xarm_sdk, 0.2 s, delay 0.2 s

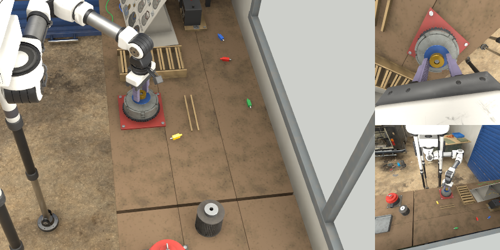R 570 198 899, 0 0 -100, -54 -84 0, 43. Base. Camera 627 -1051 2274, 6 63 -78, 100 -2 6
arm.set_servo_cartesian([569.6, 197.7, 899.4, 179.9, -0.1, -32.5])
arm.set_gripper_position(329)
base.move(0.0, 0.0, 0.0)

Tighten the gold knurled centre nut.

arm.set_servo_cartesian([569.8, 197.9, 900.1, 179.9, 0.0, 23.6])
